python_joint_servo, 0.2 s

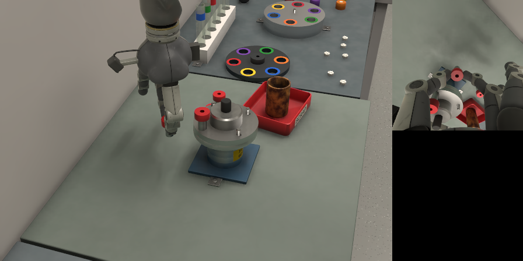R joints -2 32 -12 88 -12 71 25, 655 -73 103, 0 0 -100, 55 -84 0, 23, tips 0 -26 175, 30 110 169, 0 21 177, -30 110 169. Torso joints 665. Camera 325 706 711, 26 -75 -61, -95 -31 -2
arm.servo_j([-0.030, 0.562, -0.213, 1.533, -0.212, 1.243, 0.430])
arm.gripper.move(0.023)
arm.move_thumb(0.000, -0.026, 0.175)
arm.move_index(0.030, 0.110, 0.169)
arm.move_middle(0.000, 0.021, 0.177)
arm.move_ring(-0.030, 0.110, 0.169)
torso.move(0.665)

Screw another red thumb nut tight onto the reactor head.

arm.servo_j([-0.023, 0.479, -0.216, 1.530, -0.268, 1.347, 0.351])
arm.gripper.move(0.009)
arm.move_thumb(0.000, -0.012, 0.170)
arm.move_index(0.030, 0.102, 0.174)
arm.move_middle(0.000, 0.000, 0.169)
arm.move_ring(-0.030, 0.105, 0.171)
